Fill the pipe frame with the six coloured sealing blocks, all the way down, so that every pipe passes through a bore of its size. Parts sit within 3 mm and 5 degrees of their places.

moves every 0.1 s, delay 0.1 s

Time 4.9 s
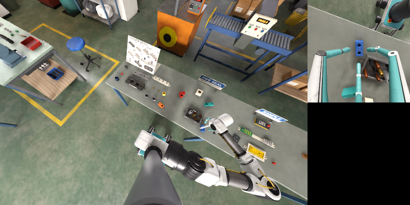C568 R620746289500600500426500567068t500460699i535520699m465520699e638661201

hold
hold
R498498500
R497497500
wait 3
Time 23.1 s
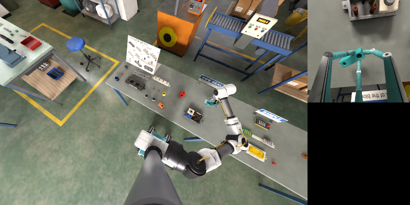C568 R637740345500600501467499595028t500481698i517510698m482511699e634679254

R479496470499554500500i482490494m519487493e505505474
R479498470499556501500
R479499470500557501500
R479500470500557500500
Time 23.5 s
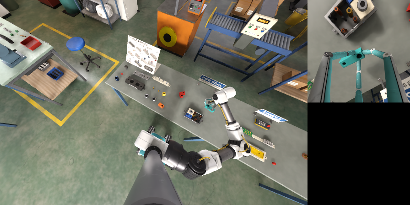C568 R630737335500600500534500594028t500481698i517510698m482511699e636681243

R479500470500557500500
R479500470500556500500
R479500471500554501500
R480500473500551501500
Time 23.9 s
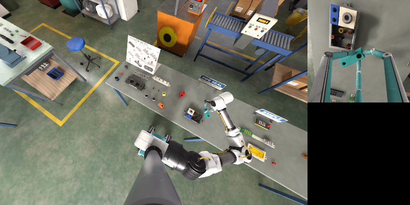C568 R623738325500600501585499553028t500481698i517510698m482511699e636683234

R483499477499544501500i483490494m519487492e502499479
R487499482499535500500
R491499488499523500500
R494499493499513500500
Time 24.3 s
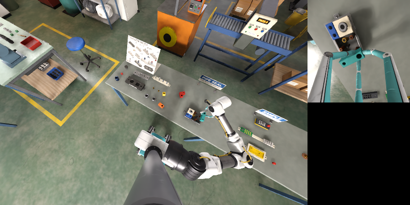C568 R619738318500600501599500510028t500481698i517510698m481511699e637683230

R496499497500506500500
hold
hold
hold
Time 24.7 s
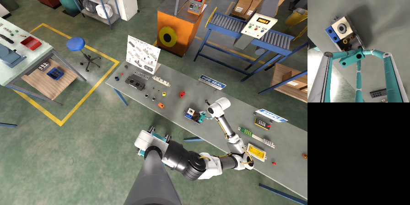C568 R617738316500600500600500498028t500481698i517510698m481511699e637683228

R499499501498500500500
R499500502497499500500
R498502503496499500500
R498504503496499500500e501497508
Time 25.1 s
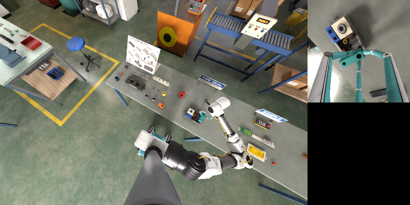C568 R618739317500600498600500499028t500481698i517510698m481511699e636684231

R498506502e502495504
R499508501e503493499
R499510500e501497496
R499512499
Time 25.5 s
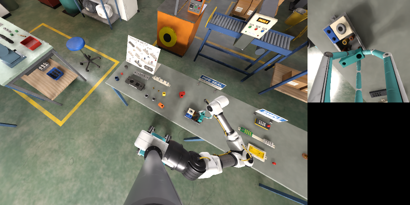C568 R617741317500600495600500499028t500481698i517510698m481511699e637683232

R498513500
R498514500t500513496i484489494m520486491
R498514500
R498514500
